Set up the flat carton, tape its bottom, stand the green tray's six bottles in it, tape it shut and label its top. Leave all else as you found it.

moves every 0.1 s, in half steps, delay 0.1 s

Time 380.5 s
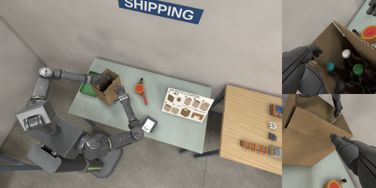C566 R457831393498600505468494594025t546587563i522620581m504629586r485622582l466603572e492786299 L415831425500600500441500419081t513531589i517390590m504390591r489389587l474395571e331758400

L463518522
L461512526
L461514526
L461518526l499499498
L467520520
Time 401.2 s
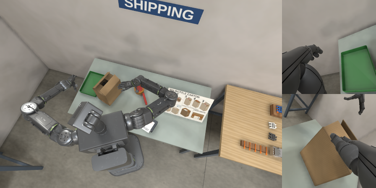C566 R473829406497600501401497512025t546587563i522620581m504629586r486622582l466603572e554771359 L361820415510599502515500401081t513531589i518390590m503389591r489389587l474394569e330746328

hold
hold
R499502497 L499502497
R501512498e496516502 L501512498e502514504
R501528498e496530502 L501528498e502530504
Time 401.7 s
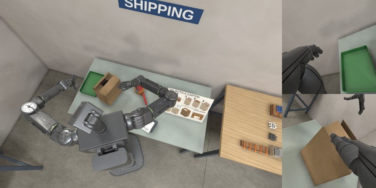C566 R473829406497600501401497512025t546587563i522620581m504629586r486622582l466603572e554771359 L361820415510599502515500401081t513531589i518390590m503389591r489389587l474394569e330746328

R501544498e496546502 L501544498e502546504
R499560497e496556502 L501560498e502558504
R499564497e496562502 L499564497e502562504
R499566497e496564502 L499566497e502564504
R499562497e496564502 L499562497e502562504
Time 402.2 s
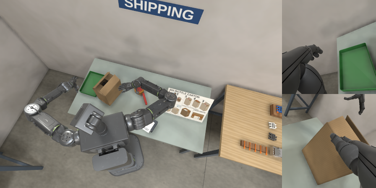C566 R474838406497600501401497512025t546587563i522620581m504629586r486622582l466603572e554779359 L361828415510599502515500401081t513531589i518390590m503389591r489389587l474394569e330754328

R499560497e496562502 L500560496e502560504
R499554497e499560502 L502554497e501558503
R501556498e499562502 L502558497e501560503
R501560498e499564502 L501560498e501564503
R501562498e499566502 L499562497e501564503
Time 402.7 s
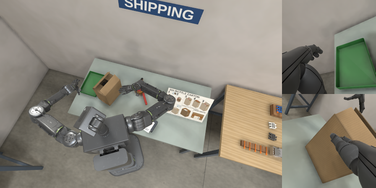C566 R473849406497600501401497512025t546587563i522620581m504629586r486622582l466603572e554790359 L361840415510599502515500401081t513531589i518390590m503389591r489389587l474394569e330765328

R499564497e496566502 L499562497e501566503
R499558497e497562501 L499558497e501562503
R499554497e497558501 L501554498e501556503
R501548498e499554502 L501548498e501552503
R501540498e501552503 L501540498e500548500
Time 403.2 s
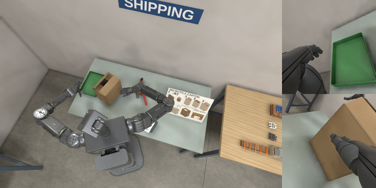C566 R473860406497600501401497512025t546587563i522620581m504629586r486622582l466603572e554802359 L361851415510599502515500401081t513531589i518390590m503389591r489389587l474394569e330777328

R501526498 L501526498
L499514497
hold
R499502497
hold
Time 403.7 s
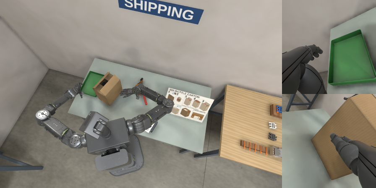C566 R473866406497600501401497512025t546587563i522620581m504629586r486622582l466603572e555808359 L361857415510599502515500401081t513531589i518390590m503389591r489389587l474394569e330783328

hold
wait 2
Rt505497502i500498503m500499501
Rt518480513i498490511m500493507r500497503l501499501
Rt516455528i497480518m500480515r501489511l503497504
Rt493433538i496473519m499473516r502483514l505494507
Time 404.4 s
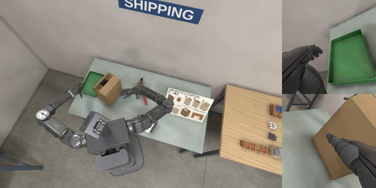C566 R473866406497600501401497512030t558577569i521615588m504625590r486620584l467603572e554808359 L361857415510599502515500401081t513531589i518390590m503389591r489389587l474394569e330783328

Rt456423530i497480512m499472512r503480513l508489511
Rt452443514i498487506r503481509l507488510
Rt468467501m500489502r502485506
Rt489487497l502496503
Rt494500500i500499500m500496500r500494502l501498502
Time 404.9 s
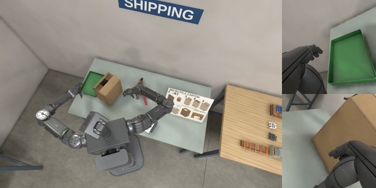C566 R473866406497600501401497512081t519494605i518587605m503593605r489594600l475590584e554808359 L361857415510599502515500401081t513531589i518390590m503389591r489389587l474394569e330783328

R503500502504504500500t495509501i500495500m500492500r500492501l501495503
R508504510513512501500t496515501i500490500m500488500r500487500l501491505
R517508522525522501500t499512500m500488500r500488500
R525512532537532504500t500507499m500489500r500490500l501491504
R531512537544534508500i500501499m500495500l500496502
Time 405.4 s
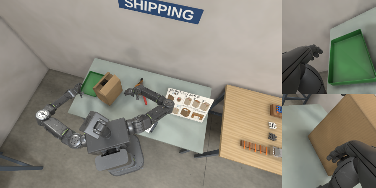C566 R475867408497600508402496519059t513505605i517575606m503578605r490577602l477580590e556808358 L361857415510599502515500401081t513531589i518390590m503389591r489389587l474394569e330783328

R537512539549532511500t500502500m500499500l500496501
R541510536552524518500t500509500i500496500m500499500l500498501
R546510532555516521500t500500501i500497500m500498500
R548512524553504525500t500498500
R551514517547492526500i500499500l500502499
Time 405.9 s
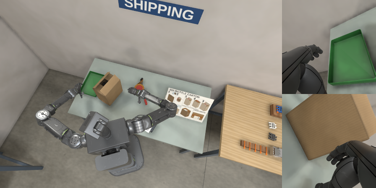C566 R481869417494593537407481533050t513511605i517573606m503573605r490573602l477574592e561807351 L361857415510599502515500401081t513531589i518390590m503389591r489389587l474394569e330783328

R550516509537480524500
R549516504525472520500l500499500
R548518498515464514500l500499500
R549522492503458507500
R550528483491452499500
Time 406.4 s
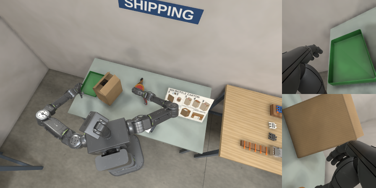C566 R490872420473579556409460513053t513506604i517572606m503572605r490573602l477574592e563803349 L361857415510599502515500401081t513531589i518390590m503389591r489389587l474394569e330783328

R552532480480448490500
R553536478470450480500
R554538481464452471500
R551538484460460462500
R551536489459464456500
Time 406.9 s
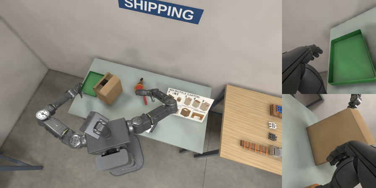C566 R500879416465587534407467488053t513506604i517572606m503572605r490573602l477574592e560799355 L361857415510599502515500401081t513531589i518390590m503389591r489389587l474394569e330783328

R547532491462472451500
R545528495463476450500
R540522496467482450500
R532516501475488457500
R521510501482492468500
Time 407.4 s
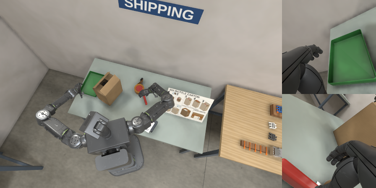C566 R510885414490599506403491476053t513506604i517572606m503572605r490573602l477574592e554797364 L361857415510599502515500401081t513531589i518390590m503389591r489389587l474394569e330783328

hold
R503500499
hold
hold
hold
hold
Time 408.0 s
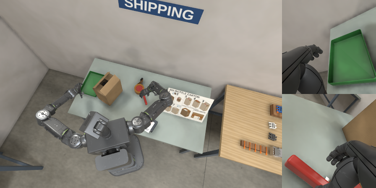C566 R512886414500600500404500474053t513506604i517572606m503572605r490573602l477574592e551796368 L361857415510599502515500401081t513531589i518390590m503389591r489389587l474394569e330783328

hold
R498498499
R497498498
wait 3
R499510497
R499522497
R499542497
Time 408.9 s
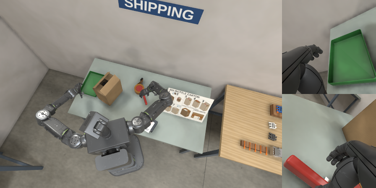C566 R512886414500600500404500474053t513506604i517572606m503572605r490573602l477574592e551796368 L361857415510599502515500401081t513531589i518390590m503389591r489389587l474394569e330783328

R499556497
R499564497
R501564498
R501560498
R499552497
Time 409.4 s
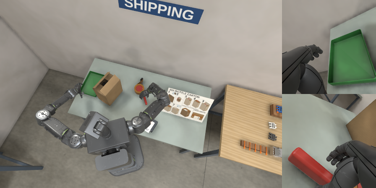C566 R512896414500600499404500474053t513506604i517572606m503572605r490573602l477574592e546802371 L361857415510599502515500401081t513531589i518390590m503389591r489389587l474394569e330783328

R499542497
R499530497
R498518499
hold
hold
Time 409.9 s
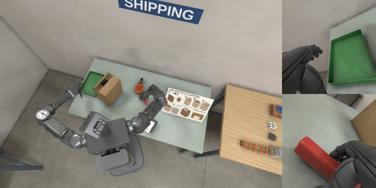C566 R512905414500600500404500474053t513506604i517572606m503572605r490573602l477574592e542809372 L361857415510599502515500401081t513531589i518390590m503389591r489389587l474394569e330783328

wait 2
R499500497500498500500
Rt500503500i500498500m500497500r500497500l500496500
Rt500505500i500496500m500495500r500495500l500494500
Rt500505500i500496500r500495500l500495500
Rt500505500i500496500m500495500r500495500l500495500
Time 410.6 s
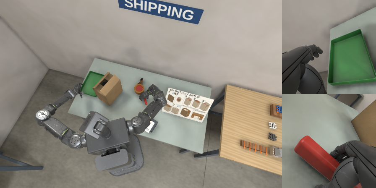C566 R511905414500600500404500473051t513508604i517571606m503571605r490571602l477571592e541809372 L361857415510599502515500401081t513531589i518390590m503389591r489389587l474394569e330783328

Rt500504500i500496500m500495500r500495500l500494500
R501500498t500504500i500495500m500495500r500495500
Rt500504500i500495500m500495500r500495500l500495500
Rt500504500i500495500m500495500r500495500l500495500
Rt500504500i500494500m500495500r500495500l500495500
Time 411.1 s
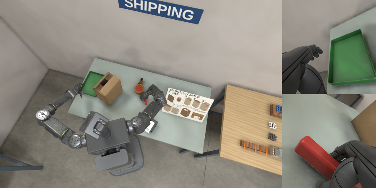C566 R511905414500600500404500473038t513514605i517566606m503563605r490563602l477562592e541809372 L361857415510599502515500401081t513531589i518390590m503389591r489389587l474394569e330783328

Rt500504500i500494500m500495500r500495500l500495500
Rt500505500i500494500m500495500r500495500l500495500
Rt500505500i500493500m500495500r500495500l500495500
Rt500505500i500493499m500495500r500494500l500495500
Rt500505500i500492499m500495500r500494500l500495500
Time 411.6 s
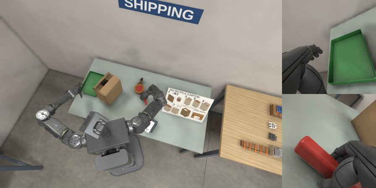C566 R511905414500600500404500473025t513520605i517561606m503555605r490555602l477554592e541809372 L361857415510599502515500401081t513531589i518390590m503389591r489389587l474394569e330783328

Rt500505500i500493500m500495500r500494500
Rt499500500m500495500r500500499l500501500
Ri500495500m500495500
Ri500493500m500500499
Ri500493499m500501499
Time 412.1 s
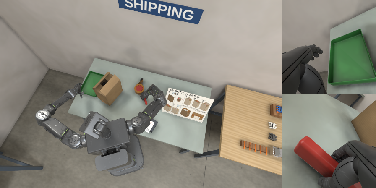C566 R511905414500600500404500473016t513521605i517552606m503548606r489552602l477552592e541809372 L361857415510599502515500401081t513531589i518390590m503389591r489389587l474394569e330783328

Rt500504499i500497499m500498499l500499500
Rt502520494i500491496m501493498r500499500
Rt504534486i499483492m501489496r500497499l500498500
Rt505541478i499477488m501487494r501495498l501497499
Rt504534481m500491495l501495499
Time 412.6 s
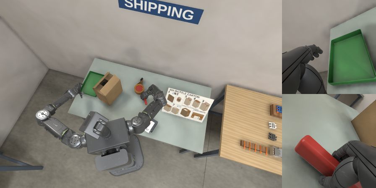C566 R511905414500600500404500473006t513528603i517548605m504545604r489551602l476553592e541809372 L361857415510599502515500401081t513531589i518390590m503389591r489389587l474394569e330783328

Rt504530483i501479489m500495497l502493498
Rt503523487i500481490m500496498r500499500
hold
hold
hold
hold
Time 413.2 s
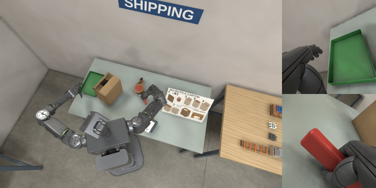C566 R512905414500600500404500472000t514535601i517544603m504539602r490547600l477552592e541809372 L361857415510599502515500401081t513531589i518390590m503389591r489389587l474394569e330783328

R501496498
Rt501524487i499482491r500499500
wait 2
R499490497
R498484496
R494478494497502498500t501523488i498482491m500496497r500499500l501493498
R495476492490502497500
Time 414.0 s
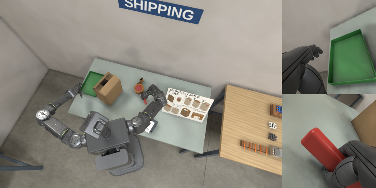C566 R512904414500600499404500473000t514536601i518544603m504539601r490546600l477552592e542808372 L361857415510599502515500401081t513531589i518390590m503389591r489389587l474394569e330783328

R496482491480500495500
R498488487470500491500
R500494488467500492500
R500496488472500492500
R500498493481500496500t500523488i499480490m501495498r500499500l502495499
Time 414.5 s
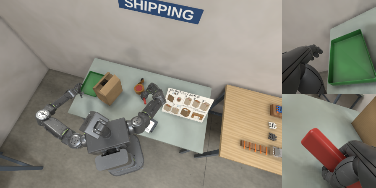C566 R511902412504599487404500473000t514536601i517544604m503538600r490545600l477550591e539808374 L361857415510599502515500401081t513531589i518390590m503389591r489389587l474394569e330783328

hold
R500498496t501524488m500498500
R500498496498500499500
Rm500497499r500499500
hold
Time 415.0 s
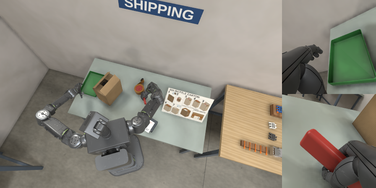C566 R511902411506598479404500473000t513535601i517544604m504536601r490544600l478547591e536810376 L361857415510599502515500401081t513531589i518390590m503389591r489389587l474394569e330783328

Ri500491495m500505499r501491494l503492496
Ri500492495m500509500r502486491l504488494
Ri500490495m499504499r502487490
Rt500522488i499485492m499500499r502488489
Rm499497499r501489489l504496497
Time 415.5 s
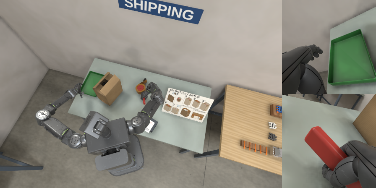C566 R511902411506597478404500473000t515538601i518546604m504541600r492532592l478539588e536810376 L361857415510599502515500401081t513531589i518390590m503389591r489389587l474394569e330783328

Rr500489488l504498498
Ri496486492r499490488
Ri496486492r499491487l502496497
hold
Ri498494496r502496491
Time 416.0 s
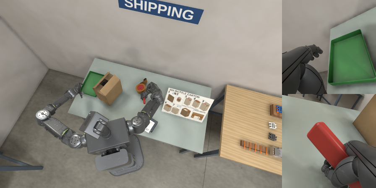C566 R511902411507597478404500473000t512542599i518542602m503540600r491522580l481535584e535810376 L361857415510599502515500401081t513531589i518390590m503389591r489389587l474394569e330783328

Ri499489493r504495488l503498498
Ri499485491r505494487l504497497
R498496499503500502500i500485491r506495487l504497496
Rr504496487l504497496
Ri500485492
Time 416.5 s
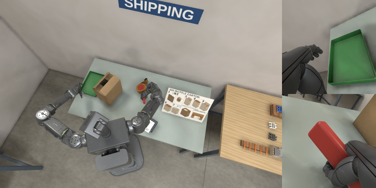C566 R511902411506597477404500473000t511542599i516544602m503541600r495521574l483532581e535810376 L361857415510599502515500401081t513531589i518390590m503389591r489389587l474394569e330783328

Rt500504497r502496490l505498497
Rt495481501i499485491l505498496
Rt495480501i497486491
Rt495478502i497486491l506497494
Rt494483502i498487490
